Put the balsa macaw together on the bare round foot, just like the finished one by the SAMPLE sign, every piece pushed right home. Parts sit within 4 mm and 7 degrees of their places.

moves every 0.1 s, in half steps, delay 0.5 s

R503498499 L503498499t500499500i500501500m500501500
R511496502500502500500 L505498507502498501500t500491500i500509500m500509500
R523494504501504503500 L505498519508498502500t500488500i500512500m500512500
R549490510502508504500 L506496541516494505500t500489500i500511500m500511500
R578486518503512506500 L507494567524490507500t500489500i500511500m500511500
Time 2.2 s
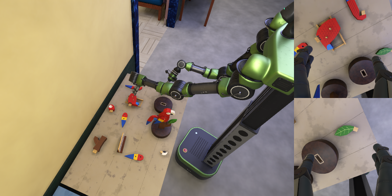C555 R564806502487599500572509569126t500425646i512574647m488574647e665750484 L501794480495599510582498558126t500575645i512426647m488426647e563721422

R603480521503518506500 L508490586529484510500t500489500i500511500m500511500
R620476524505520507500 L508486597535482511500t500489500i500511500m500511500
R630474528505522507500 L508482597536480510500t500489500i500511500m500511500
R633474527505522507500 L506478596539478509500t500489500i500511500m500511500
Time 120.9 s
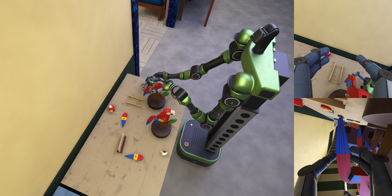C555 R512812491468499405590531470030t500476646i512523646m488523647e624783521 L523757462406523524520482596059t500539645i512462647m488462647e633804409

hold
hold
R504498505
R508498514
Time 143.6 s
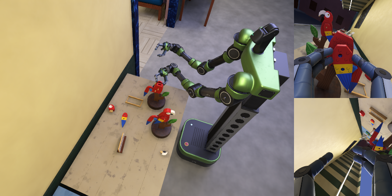C555 R539773577427498432548570447044t500469646i512529646m488530647e648791543 L541786493469501405411464529040t500528645i512470646m488471646e612777465

hold
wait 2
L499498490503500499500
L499498486
L498498483
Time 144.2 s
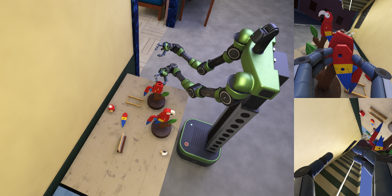C555 R539772576427498432548570447044t500469646i512529646m488530647e648791542 L541786493469500405411464529040t500528645i512470646m488471646e612777464

hold
L500498488
L499498490
L498498487
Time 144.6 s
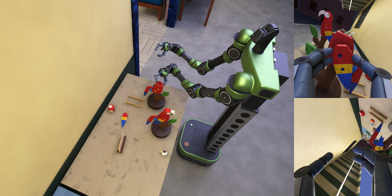C555 R538772576427498432548570447044t500469646i512529646m488530647e648791542 L540786493469501405411464529040t500528645i512470646m488471646e612778464

L498498487
L498498487
L499500490
L500500493
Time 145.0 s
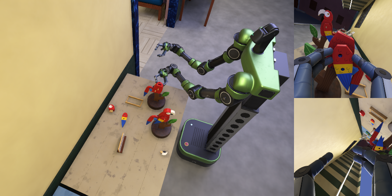C555 R538772576427498432548570447044t500469646i512529646m488530647e648791542 L540786491469502405411464529040t500528645i512470646m488471646e613779462

hold
L500498496
hold
hold
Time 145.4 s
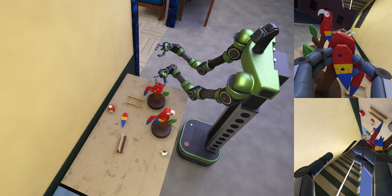C555 R538772576427498432548570447044t500469646i512529646m488530647e648791542 L539786489469501405411464529040t500528645i512470646m488471646e613780461

L500498493
L500498488
L499498486
L499498486
hold
L499498490
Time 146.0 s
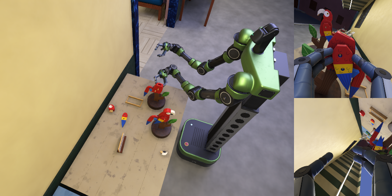C555 R538772576427498432548570447044t500469646i512529646m488530647e648791542 L539786489469501405411464529040t500528645i512470646m488471646e613781460

hold
hold
hold
Lt500492498i500507499m500506499
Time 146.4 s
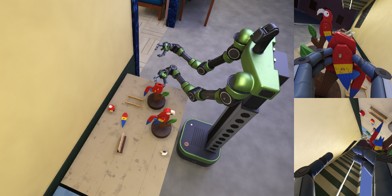C555 R538772576427498432548570447044t500469646i512529646m488530647e648791542 L539786487469502405411464529040t500528645i512470646m488471646e613782459

Lt500497500i500502500m500502500
Lt500501500i500499500m500499500
Lt500502500i500498500m500498500
Lt500503500i500497500m500497500
Lt500504500i500496500m500496500
Lt500507500i500495500m500494500
Li500497500
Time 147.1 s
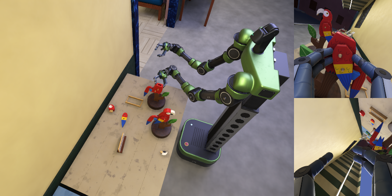C555 R538772576427498432548570447044t500469646i512529646m488530647e648791542 L538786486469501405411464529042t500529645i512469647m488471647e613782458

Li500498500
hold
L501500498
L504500505
L507498511
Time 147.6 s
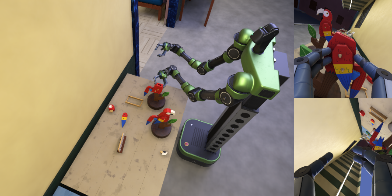C555 R538772576427498432548570447044t500469646i512529646m488530647e648791542 L538786486469501405411464529051t500534645i512465647m488466646e613782458

L513498529
L518498545
L519498551
L517496542
L511498525
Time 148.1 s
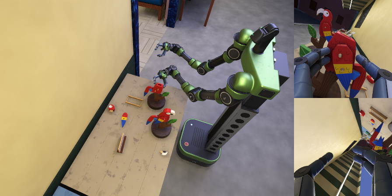C555 R538772576427498432548570447044t500469646i512529646m488530647e648791542 L538786487469501405411464529057t500537645i512464646m488463646e613782459

L507498509
hold
hold
hold
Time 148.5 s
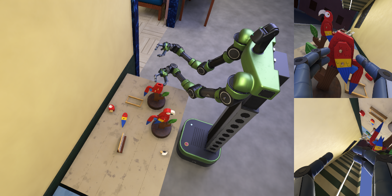C555 R538772576427498432548570447044t500469646i512529646m488530647e648791542 L541786494469501405411464529057t500537645i512464646m488463646e612777465

Rt500496500i500505501m500504500 L500488496
Rt500488500i500512501m500511500 L499474495
Rt500489500 L497450489501502503500
R500496496 L498432483
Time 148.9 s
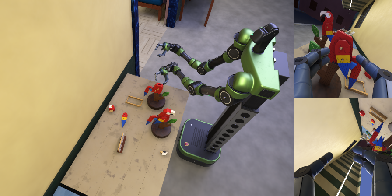C555 R538772576427498432548570447044t500469646i512529646m488530647e648791542 L542786497469501405411464529057t500537645i512464646m488463646e612774468

R494492490502504504500 L500412477502502504500
R483488481504508505500 L503400472501502505500
R466478466507518509500 L502388469
R450470450509524512500 L501384466499502506500
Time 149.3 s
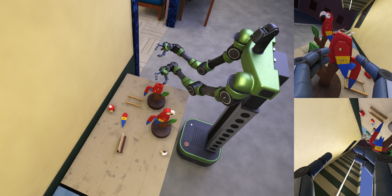C555 R538772576427498432548570447052t500465646i512534647m488534647e648791542 L542784497469501405411464529057t500537645i512464646m488463646e612774468

R443462434511532513500 L500376465500502507500
R441460426509536512500 L501374463500502507500
R448460419507540509500 L502372464500500507500
R457464415504540505500 L502372464500500507500
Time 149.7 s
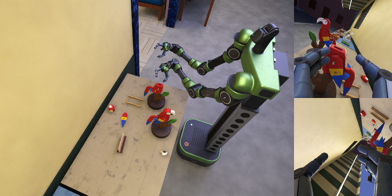C555 R537772575426498433546571447066t500458646i512541647m488541647e648792542 L541771494467502405412462529057t500537645i512464646m488463646e613778464

R470472408504540498500 L501372463500502507500
R482480404504538493500 L502372462500502507500
R495492397502536485500 L503372460500502507500
R507502393501532478500 L502374457500502507500
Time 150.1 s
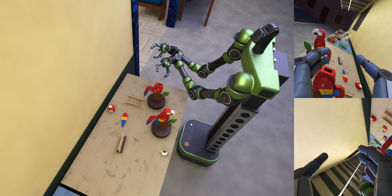C555 R528766566416496446532577445066t500457646i512541647m488541647e648795534 L541750489466502406414459530057t500537645i512464646m488463646e613780462

R522516392503526472500 L501380452499504509500
R533524392503520467500 L499388442501504510500
R545532392505514464500 L499400423501504514500
R552538391507508460500 L499412407503504518500
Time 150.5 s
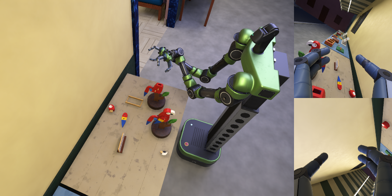C555 R521761552405497468518579441066t500457646i512541647m488541647e652799523 L541728483465501406416455530057t500537645i512464646m488463646e611778463

R559542395508502458500 L498424392502506520500
R566544400510498459500 L497430387504506521500
R572544405510492459500 L498434385504508521500
R576542410512490460500 L498434385504508521500
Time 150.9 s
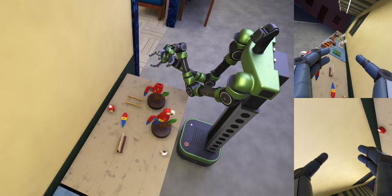C555 R523764534402512484519577439066t500457646i512541647m488541647e660802514 L541708475464500407418451532057t500537645i512464646m488463646e608774466

R579540417513486461500 L499434383503508523500
R583538419515484462500 L499434383503506523500
R586536425515482462500 L499434383503506523500
R588534429516482465500 L498436385504506521500
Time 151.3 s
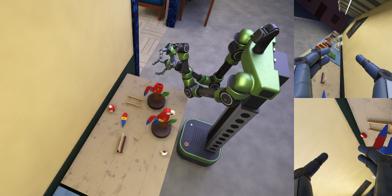C555 R533771517407535488535573441066t500457646i512541647m488541647e668803509 L540693459461498408425442533057t500537645i512463646m488463646e604775463

R588530438516480468500 L500440386504506521500
R581526445514480471500 L501452392504506521500
R565518460511482477500 L502484402502506520500
R547512472507488483500 L501520415503506518500
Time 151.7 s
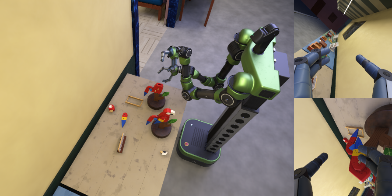C555 R546779502419556486555567450066t500457646i512541647m488541647e675804508 L540682439457495410435433535057t500537645i512463646m488463646e598775457

R525506485505492491500 L499560430504504514500
R511502493 L499586442503502511500
L501602452502502508500
L502606457502502508500
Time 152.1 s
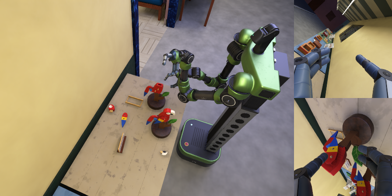C555 R562785491433572484572559463066t500457646i512541647m488541647e681804509 L539672420455492411445424535057t500537645i512463646m488463646e589773451

L504608458502502508500
L501610459502502508500
L501614459502502508500
L501614459
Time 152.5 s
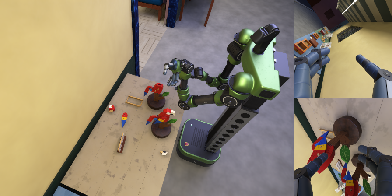C555 R568787487439578483578555470066t500457646i512541647m488541647e683804509 L539679406453490412453419535057t500537645i512463646m488463646e591782438

L502608462501502505500
L501598466501502505500
L504576474501502505500
L503554483
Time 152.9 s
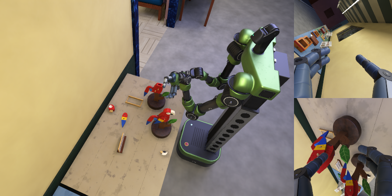C555 R568787487439578483578555470066t500457646i512541647m488541647e683804509 L538698399452488413458416535057t500537645i512463646m488463646e607796423

L502528492501500503500
L502512497
hold
L503500499
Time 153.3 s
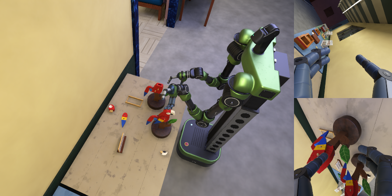C555 R568787487439578483578555470066t500457646i512541647m488541647e683804509 L538717392451487414461415535057t500537645i512463646m488463646e626803412

hold
hold
hold
R503500502 L503498502
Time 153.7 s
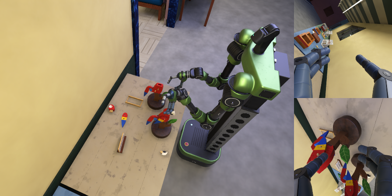C555 R568787487439578483578555470066t500457646i512541647m488541647e683804509 L538724390451486414463414535057t500537645i512463646m488463646e633804409

hold
R502500504
R503500502 L503498502
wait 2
R503498499
R503494499 L503496499
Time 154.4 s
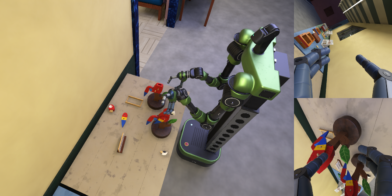C555 R568787487439578483578555470066t500457646i512541647m488541647e683804509 L538724390451486414463414535057t500537645i512463646m488463646e633804409

R503482499e498484499 L503484499e500484500
R503466499e498466499 L503466499e501466498
R502448501e496452500 L503448499e497450501
R502436501e490448497 L503436499e492446502
R502436501e490448497 L503434499e491446504
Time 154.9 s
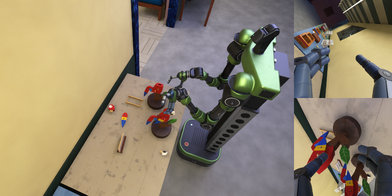C555 R568787487439578483578555470066t500457646i512541647m488541647e683804509 L538724391451486414463414535057t500537645i512463646m488463646e633804409

R503440499e494448499 L503438499e495446501
R503446499e498448499 L503446499e500448500
R503450499e500448500 L503450499e503448499
R503452499e502448501 L504452500e504448498
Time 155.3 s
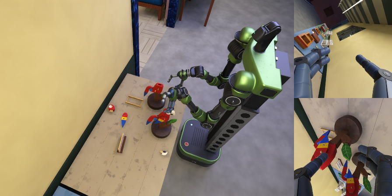C555 R568783487439578483578555470066t500457646i512541647m488541647e683800509 L538719391451486414463414535057t500537645i512463646m488463646e632799409

R503460499e508448502 L503460502e509450496
Re508464502 L503474502e509464496
hold
R502498501 L503498499
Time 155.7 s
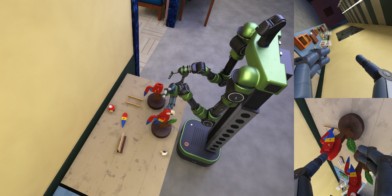C555 R568772487439578483578555470066t500457646i512541647m488541647e682791509 L538709390451486414463414535057t500537645i512463646m488463646e631790410

hold
hold
hold
hold
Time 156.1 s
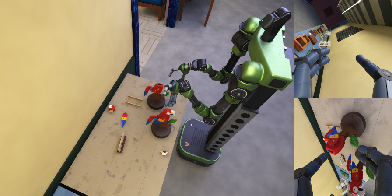C555 R568765487439578483578555470066t500457646i512541647m488541647e683782509 L538702391451486414463414535057t500537645i512463646m488463646e632782409

B500506500
B501519500
B502533500
B502545501
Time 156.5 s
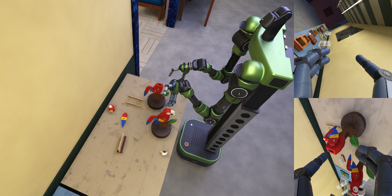C555 R568765488439578483578555470066t500457646i512541647m488541647e683782509 L538702391451486414463414535057t500537645i512463646m488463646e633781409

B502553502
B503558501
B503557501
B502551501
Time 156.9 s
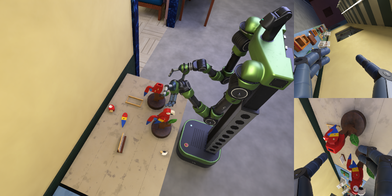C555 R567765485439577483578555470066t500457646i512541647m488541647e682782506 L538701388451485414463414535057t500537645i512463646m488463646e632781406

B502542501
B502530500
B501516500
B502506500
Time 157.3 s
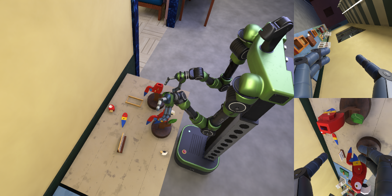C555 R556765461439578483578555471066t500457646i512541647m488541647e673782487 L527702364452486413463414534057t500537645i512463646m488463646e623781387

B509506500
B519512500
B529519500
B538524500
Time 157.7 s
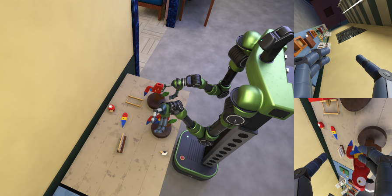C555 R550765446439578483578555471066t500457646i512541647m488541647e666782470 L521702349452486413463414534057t500537645i512463646m488463646e616781370

B546530500
B551534500
B554536500
B556536500
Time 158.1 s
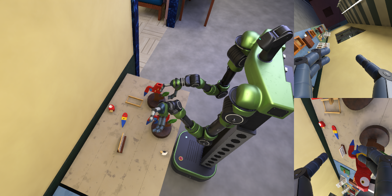C555 R546764447439577483578555470066t500457646i512541647m488541647e661782468 L518700350452485414463414535057t500537645i512463646m488463646e611781368

B557537500
B556536500
B553534500
B548531500
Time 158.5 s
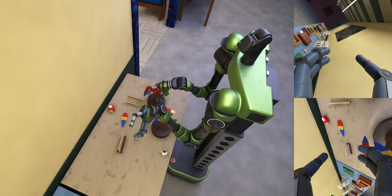C555 R524765441439578483578555471066t500457646i512541647m488541647e640782463 L495702344452486413463414535057t500537645i512463646m488463646e590781363

B542528500
B534523500
B525517500
B515510500
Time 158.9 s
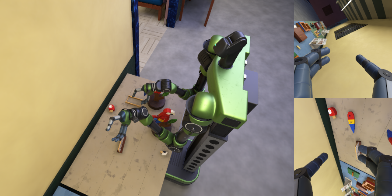C555 R493765434439578483578555471066t500457646i512541647m488541647e612782457 L464702337452486413463414535057t500537645i512463646m488463646e562781357

hold
hold
hold
hold
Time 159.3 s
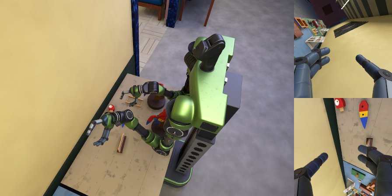C555 R475765430440578483579555471066t500457646i512541647m488541647e591782453 L446702333452486413462414534057t500537645i512463646m488463646e541781352

hold
R496504500
R497514498500500496500
R498532499503500490500
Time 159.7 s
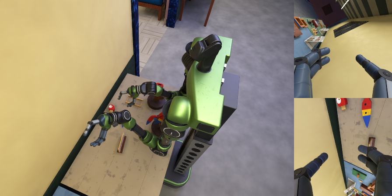C555 R471765429439578483578555471066t500457646i512541647m488541647e587782452 L443701332452486413463414535057t500537645i512463646m488463646e537781351

R496560500505500480500
R488590500508502470500
R481612501510502464500
R478624501512502460500
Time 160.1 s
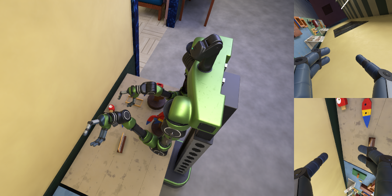C555 R471765429440578483578555471066t500457646i512541647m488541647e586782452 L442702332452486413462414535057t500537645i512463646m488463646e536781351

R479628500510502459500
R479628500511502458500
R481626501511502458500
R481624501512502460500
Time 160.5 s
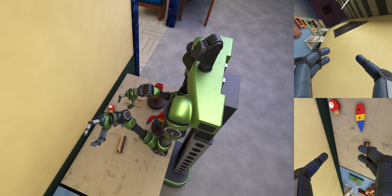C555 R469777429450585486585545472066t500457646i512541647m488541647e584782451 L443702332452486413463414535057t500537645i512463646m488463646e536781351

R483618502511502462500
R484608500509502466500
R488582500506502474500
R493556500506502482500
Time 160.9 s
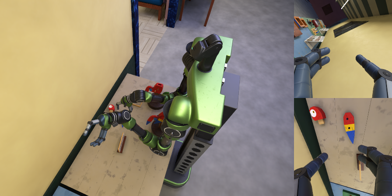C555 R466800429472596492593525473066t500457646i512541647m488541647e577781449 L442702332452486413463414535057t500537645i512463646m488463646e536781351

R497528501
hold
R502500501500500500500
hold
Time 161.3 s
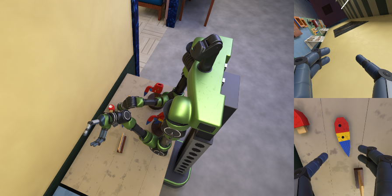C555 R463820429495600498596505473066t500457646i512541647m488541647e567780447 L442702332452486413463414535057t500537645i512463646m488463646e537781351

hold
R502508501t500504500i500496500m500496500
R503518502t500505500i500495500m500495500
R506534501t500505500m500495500
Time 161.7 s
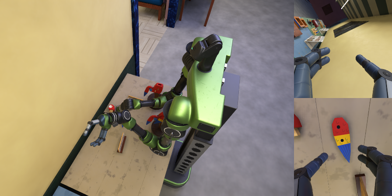C555 R462825430500600501596500472066t500457646i512541647m488541647e562779445 L442702332452486413463414535057t500537645i512463646m488463646e537781351

R508544502t500502500i500499500m500499500 L504498500
R506548501t500506499i500495499m500496499
R506544501497500501500t500502500i500498500m500498500
R503536502t500506499i500495499m500495499
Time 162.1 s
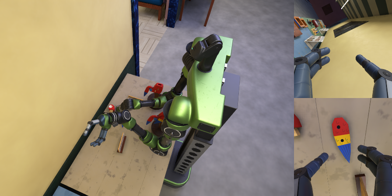C555 R462826430500600500596500472063t500459646i512539647m488539647e562779445 L442702332452486413463414535057t500537645i512463646m488463646e537781351

R502528501t500499500i500501500m500500501
R502520501i500501500m500501500
hold
R503504499m500501500
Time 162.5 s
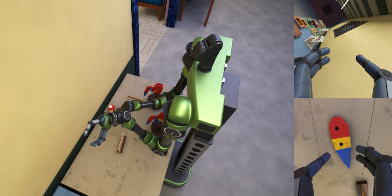C555 R463833430501600500596500472053t500465645i512535647m488535646e563779446 L442702332452486413463414535057t500537645i512463646m488463646e537781351

hold
hold
hold
Rt500504500i500496500m500496500
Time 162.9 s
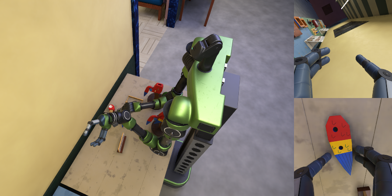C555 R463838430500600499596499472052t500465645i512534647m488534647e564779446 L442702332452486413463414535057t500537645i512463646m488463646e537781351

Rt500505500i500495500m500495500
hold
Rt500505500i500495500m500495500
Rt500504500i500495500m500495500
Rt500504500i500495500m500495500
Rt500504500i500495500m500495500
Rt500499500i500495500m500499500
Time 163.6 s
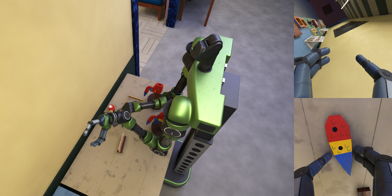C555 R463839430500600499596499472048t500467645i512532646m488532646e564779446 L442702332452486413463414535057t500537645i512463646m488463646e537781351

Rt500502500i500498500m500498500
Rt500507498i500496499m500495499
R502502501t500512497i500493498m500493498
Rm500492498
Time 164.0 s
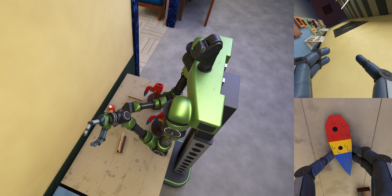C555 R463839430500600499596499472039t500472645i512528646m488527647e564779446 L442702332452486413463414535057t500537645i512463646m488463646e537781351

Ri500491498m500491498
hold
hold
R502494501 Lt500506500i500495500m500495500
R502484501
